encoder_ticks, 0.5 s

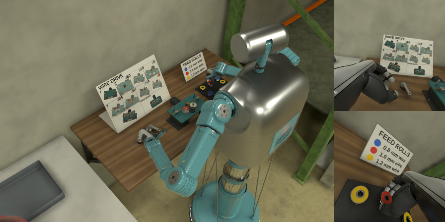R joints 19 23 -26 80 -2 -64 57, 506 -313 23, 0 0 -100, 86 -51 0, 30, tips 15 24 124, 24 69 125, 6 69 125. L joints -40 59 7 119 58 -13 52, 350 315 157, 26 -70 -67, -94 -35 0, 22, tips 15 -29 125, 24 -66 126, 6 -65 126. Torso joints 468. Base. Camera -483 970 1461, 50 -46 -73, -67 -74 0
2269,2313,1757,2953,2023,1318,2698,30,15,24,124,24,69,125,6,69,125,1596,2719,2127,3396,2710,1896,2636,22,15,-29,125,24,-66,126,6,-65,126,468,0,0,2048

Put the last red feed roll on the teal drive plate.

2260,2330,1755,3086,2047,1217,2670,15,16,34,122,24,63,124,6,65,123,1596,2720,2127,3396,2711,1898,2636,22,15,-29,124,24,-66,126,6,-65,126,468,0,0,2048
